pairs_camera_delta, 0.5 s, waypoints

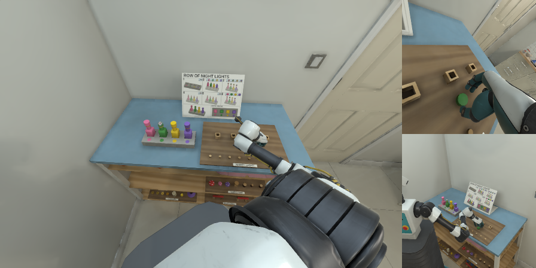R 302 64 783, 0 66 76, 90 -33 29, 42, tips 15 18 124, 24 75 126, 6 75 125, -10 40 66, -22 40 59. Base. Head -32 49. Camera 680, 0 -65 -76

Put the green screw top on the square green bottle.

position x=-2 y=+8 z=+12 grip=-1 thumb thumb_x=+0 thumb_y=+0 thumb_z=+0 index index_x=+0 index_y=+1 index_z=+0 middle middle_x=+0 middle_y=+0 middle_z=+0 ring ring_x=+0 ring_y=+0 ring_z=+0 little little_x=+0 little_y=+0 little_z=+0 | base forward=+0 left=+0 turn_left=+0.0
